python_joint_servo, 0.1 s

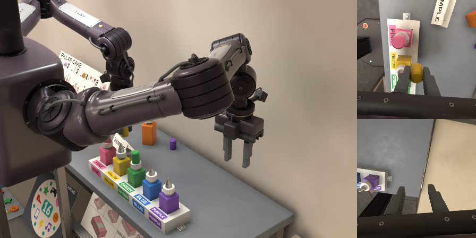R joints 133 56 -130 105 -81 21 119, 465 -321 247, 0 0 -100, 23 -97 0, 42. L joints 112 34 -115 116 -71 11 77, 419 120 164, 0 0 -100, 100 -4 0, 22. Torso joints 805. Base. Camera -328 -1072 920, 56 69 -46, 78 -63 0
right.servo_j([2.325, 0.973, -2.277, 1.830, -1.421, 0.368, 2.074])
right.gripper.move(0.042)
left.servo_j([1.953, 0.590, -2.008, 2.016, -1.238, 0.185, 1.349])
left.gripper.move(0.022)
torso.move(0.805)
base.move(0.000, 0.000, 0.000)

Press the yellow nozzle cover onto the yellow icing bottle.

right.servo_j([2.324, 0.971, -2.277, 1.828, -1.420, 0.368, 2.074])
left.servo_j([2.004, 0.535, -1.989, 2.095, -1.223, 0.228, 1.482])
left.gripper.move(0.015)
